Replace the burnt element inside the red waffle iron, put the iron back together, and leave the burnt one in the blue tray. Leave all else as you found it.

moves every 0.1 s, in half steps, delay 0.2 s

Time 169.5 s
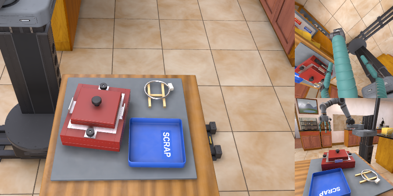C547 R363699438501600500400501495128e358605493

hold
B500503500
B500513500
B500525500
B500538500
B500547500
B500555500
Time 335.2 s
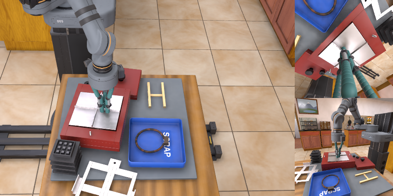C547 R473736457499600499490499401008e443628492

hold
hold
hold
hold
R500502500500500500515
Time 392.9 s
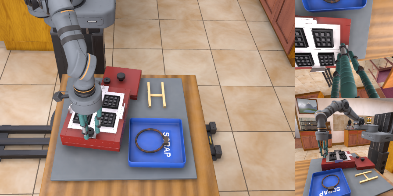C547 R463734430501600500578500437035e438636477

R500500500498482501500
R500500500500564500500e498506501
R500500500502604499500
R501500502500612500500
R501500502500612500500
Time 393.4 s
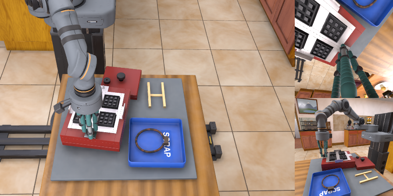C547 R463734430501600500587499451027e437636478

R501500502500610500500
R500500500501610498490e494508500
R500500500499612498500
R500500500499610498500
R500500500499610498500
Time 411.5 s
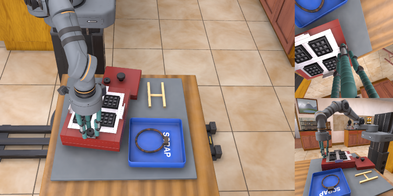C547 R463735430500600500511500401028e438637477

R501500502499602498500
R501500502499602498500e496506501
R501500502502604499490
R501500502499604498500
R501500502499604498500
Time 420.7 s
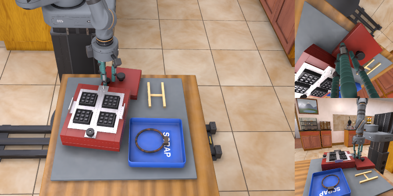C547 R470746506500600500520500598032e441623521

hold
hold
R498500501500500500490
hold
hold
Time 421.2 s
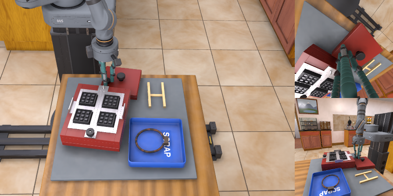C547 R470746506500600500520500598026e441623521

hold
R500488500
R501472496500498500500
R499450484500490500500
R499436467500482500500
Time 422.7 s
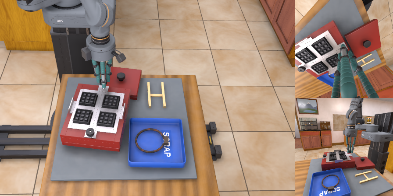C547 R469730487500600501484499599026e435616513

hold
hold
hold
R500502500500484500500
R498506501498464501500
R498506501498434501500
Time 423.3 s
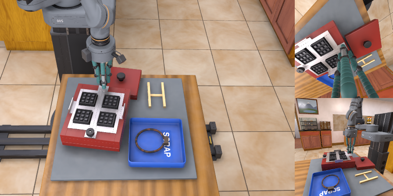C547 R469730487500600501483500598026e435616513

R498502501500406500500
R499500498500394500500
R500502500500392500500
R501504502500392500500
R500504500501392502500
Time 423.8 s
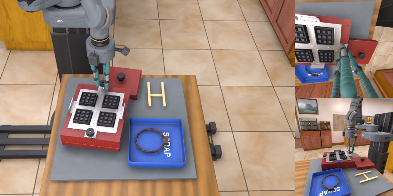C547 R468731487501600500419501559026e436615512

R500502500501392502500e502504499
R500502500500390500500
R498502501500390500500
R500502500500390500500
R500502500500392500500
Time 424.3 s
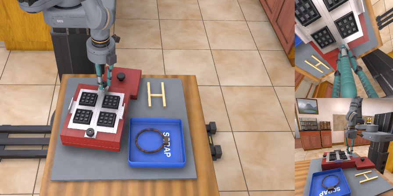C547 R468732487501600500408501461026e437615511

R502502499500392500500
R500502500498390501500
R500502500498392501500
R500502500500390500500
R500502500501390502500
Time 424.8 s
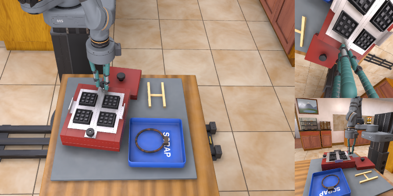C547 R468733487501600500486500401026e438614510

R500502500499392502500
R500502500498390501500
R500502500500390500500e499504498
R502504499500398500500
R500506500498436501500
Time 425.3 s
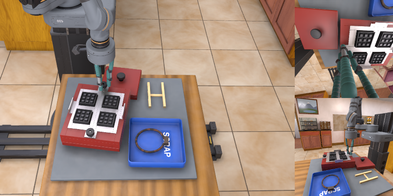C547 R468733487501600500578500437026e439614509

R501506502
hold
R501504502500500500500
hold
hold
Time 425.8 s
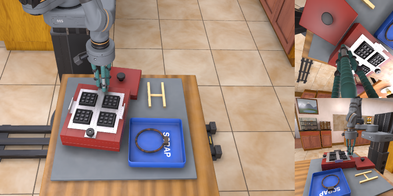C547 R468734487500600500596500472026e439614509

R501504502500544500500
R501504502500588500500
R501504502500604500500
R501504502500606500500
R502504501500606500500
R502504501500606500500
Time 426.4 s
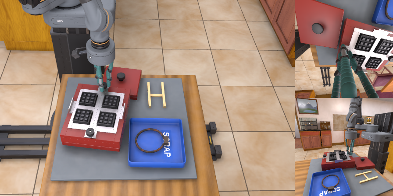C547 R468734487500600500563500422026e439614509

R502504501499606498500
R502504501499606498500
R502504501499606498500
R502504499499606498500
R502504499499606498500
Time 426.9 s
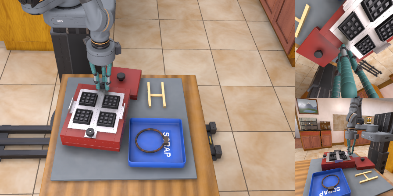C547 R468734487500600500471500404026e439615509

R502504499499606498500
R500504500499606498500
R500504500499606498500
R500504500499606498500
R500504500499606498500e487514512
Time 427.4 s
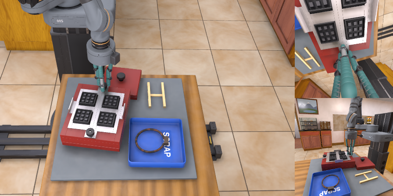C547 R468734487500600500404500471026e439615510

R500504500499606498500
R500504500499606498500
R500504500499606498500
R500504500499604498500
R500504500499606498500
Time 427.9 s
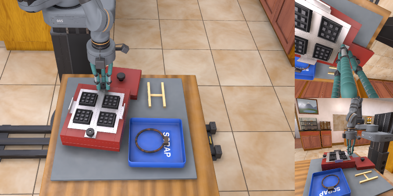C547 R468734487500600500423500563026e437617511

R500504500499606498500
R498504501500606500500
R498504501500606500500e492512509
R498504501499608498500
R498504501499598498500
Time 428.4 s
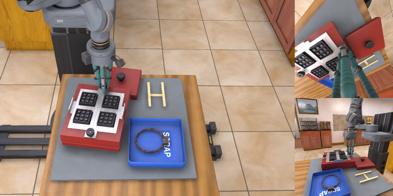C547 R468734487500600501509499600026e436619512

R498504501500562500500
hold
R501504502500506500500
hold
hold
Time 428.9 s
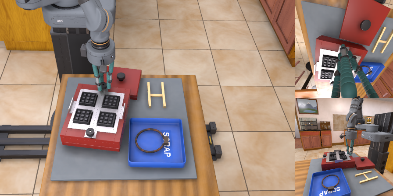C547 R468734487500600500561500579026e435620513

R499504502500452500510
R499502502500406500509
R498502501500392500500
R501500498500390500500
R500500500500388500500
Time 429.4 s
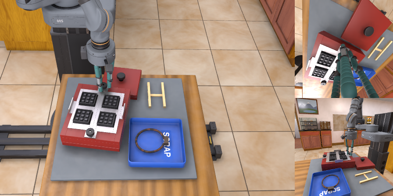C547 R468734487500600500521500598035e436619512

R500500500500390500500
R500500500498390501500
R500500500498390501500
R500500500500390500500e498500501
R500500500500388500500
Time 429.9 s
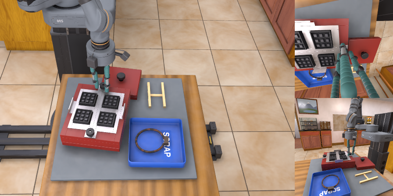C547 R468734487500600500426500568035e437617511

R500500500500390500500
R500500500500390500500
R500500500501390502500
R500500500498388501500
R500500500498390501500
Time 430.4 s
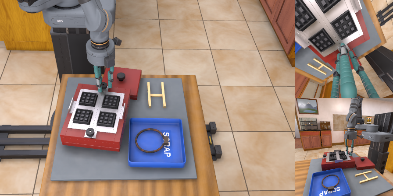C547 R468734487501600500404501470035e438616510

R500500500500390500500
R500500500501390502500
R500500500501390502500
R500500500500390500500
R500500500498390501500e500500500
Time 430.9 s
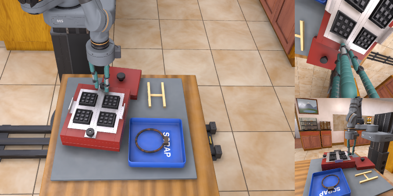C547 R468734487500600500478500402035e439615509

R500500500498390501500
R501498502500388500500
R502498499500388500500
R500500500498390501500
R500502500498392501500
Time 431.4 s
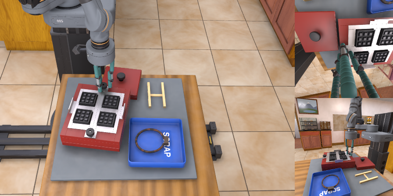C547 R468734487501600500573499432035e439614509

R500500500499390502500
R500500500501390502500e498502501
R500500500500404500484
R498500501500482500500
R500500500500566500500
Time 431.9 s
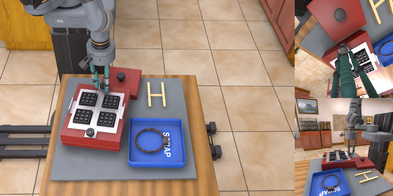C547 R469734487500600500596500527035e440614509

R500500500500604500500
R501500502500610500500
R501500502502612499500
R501500502502612499500
R501500502502612499490
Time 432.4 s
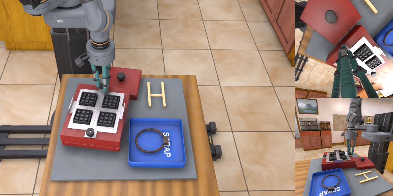C547 R468734487500600500593500463026e440614509

R501500502502610499500
R501500502501612498500
R501500502501612498500
R501500502501612498500
R502500501501610498500
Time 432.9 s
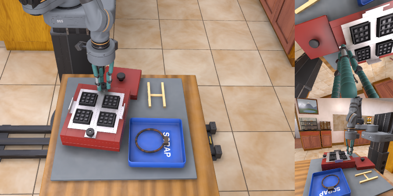C547 R468734487500600500514500401026e440614509

R502500501501610498500
R502500501501610498500
R502500501499612498500
R502500501499610498500
R502500499499610498500
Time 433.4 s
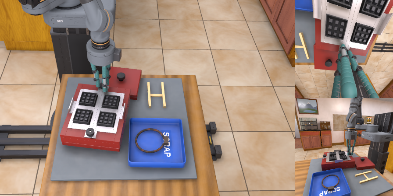C547 R468734487499600500421500438026e440615509

R502500499499612498500
R502500499499612498500
R500500500499612498500e480518518
R500500500499610498500
R500500500498608499500
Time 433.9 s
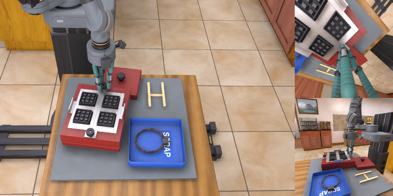C547 R468734487499600501407499537026e438617511

R500500500499610498500
R500500500499612498500
R500500500500612500500
R500500500500612500500
R500500500500610500500
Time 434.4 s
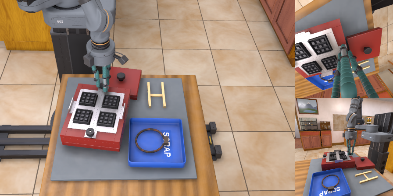C547 R468734487500600500485500599026e436618512

R498500501500602500500e492508509
R498500501500562500500
R498500501500522500500
hold
hold
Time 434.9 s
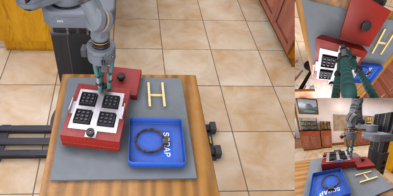C547 R469734487500600500561500580026e435620513

R498500501500454500510
R498500501500408500509
R498500501500390500500
R500500500498388501500
R502500499498388501500
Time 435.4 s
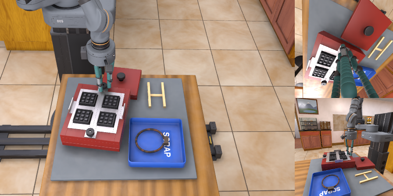C547 R468734487500600501522499598034e436619512

R502500501500390500500
R500500500500390500500
R499500498500390500500
R500500500500388500500e501498498
R500500500500390500500
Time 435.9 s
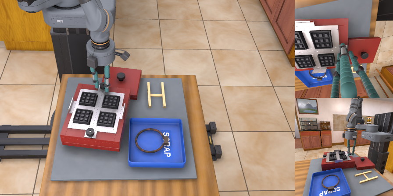C547 R468734487500600500426500568035e437617511

R500500500500390500500
R500500500498390501500
R500500500498390501500
R500500500501390502500
R500500500501390502500
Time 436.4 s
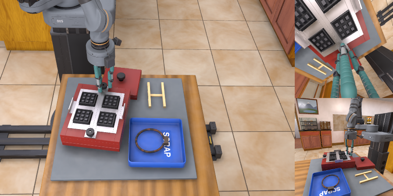C547 R468734487501600500405501470035e438616510

R500500500500388500500e500498500
R500500500500390500500
R500500500498390501500
R502500499498390501500
R500500500501390502500
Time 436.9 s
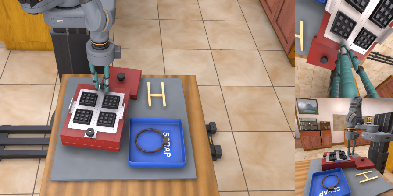C547 R468734487501600500477500403035e439615509

R500500500501390502500
R500500500500390500500
R500500500498390501500
R500500500498390501500e499502502
R500500500500388500500
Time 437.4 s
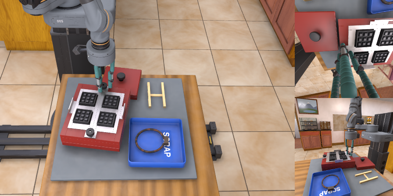C547 R468734487501600500573500431035e440614509

R498500501500390500500
R500500500498390501500
R502500499498404501484
R500500500500482500500
R500500500500566500500
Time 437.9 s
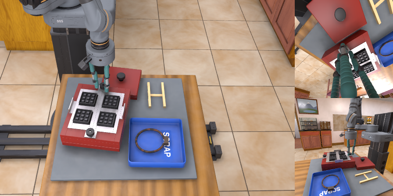C547 R468734487501600500596499527035e440614509

R500500500500604500500
R501500502502612499500
R501500502502612499500e492506502
R501500502502610499500
R501500502502610499490
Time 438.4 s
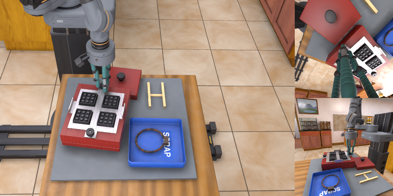C547 R468734487500600500592500462026e440614509

R501500502502612499500
R502500501501612498500
R502500501501612498500
R502500501501610498500
R502500501501610498500
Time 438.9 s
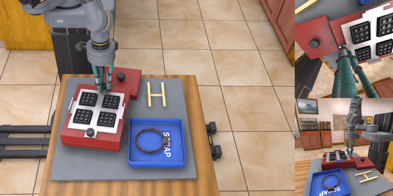C547 R468735487500600500514500401026e440615509

R502500501501610498500
R502500499499610498500
R502500499499612498500
R500500500499610498500
R500500500499610498500
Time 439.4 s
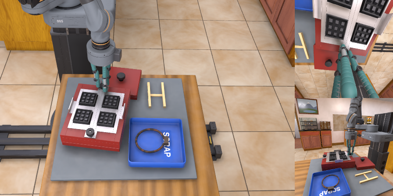C547 R468735487499600500421500438026e439615509

R500500500499610498500e485510513
R500500500499610498500
R500500500499610498500
R500500500499612498500
R500500500498612499500
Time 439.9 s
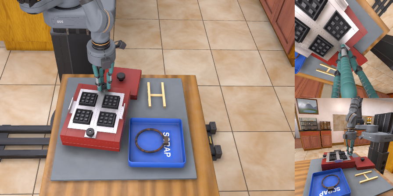C547 R468735487500600501407499536026e438617511

R500500500498610499500
R500500500499610498500e490508509
R500500500499610498500
R498500501499610498500
R498500501500610500500
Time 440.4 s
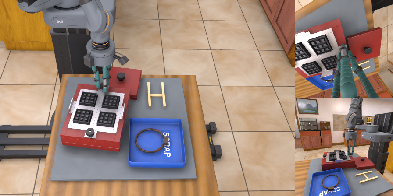C547 R469735487500600501485500599026e436619512

R498500501500604500500
R498500501500564500500
R498500501500522500500
R499500502500504500500
hold
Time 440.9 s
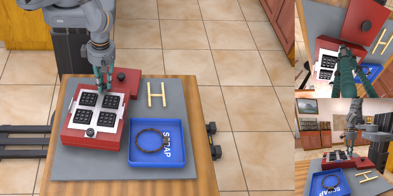C547 R468735487500600500561500580026e436620513

hold
R499500502500452500510
R499500502500406500509
R498500501500388500500
R501500498498388501500
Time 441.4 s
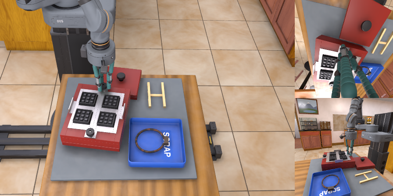C547 R468735487500600500541499591029e436619512

R502500499498390501500
R502500499500390500500e500500500
R500500500500390500500
R498500501500390500500
R500500500500390500500
